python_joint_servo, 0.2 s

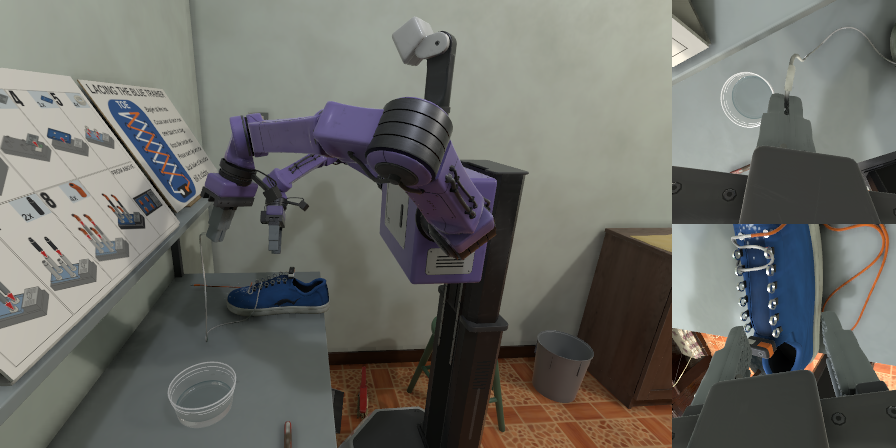R joints 120 62 53 118 -44 -60 60, 450 -155 154, 3 51 -86, -5 -86 -51, 60. L joints 139 39 56 103 -47 -83 41, 545 161 317, 37 -3 -93, -57 -79 -21, 2. Torso joints 739. Base. Camera 379 862 567, -11 -94 -31, -99 10 2
right.servo_j([2.091, 1.089, 0.927, 2.060, -0.768, -1.054, 1.040])
right.gripper.move(0.060)
left.servo_j([2.432, 0.687, 0.985, 1.803, -0.825, -1.450, 0.713])
left.gripper.move(0.002)
torso.move(0.739)
base.move(0.000, 0.000, 0.000)

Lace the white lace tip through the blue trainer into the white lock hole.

right.servo_j([2.034, 1.125, 0.963, 2.089, -0.888, -1.020, 0.743])
left.servo_j([2.461, 0.723, 0.856, 1.914, -0.864, -1.379, 1.036])
left.gripper.move(0.000)
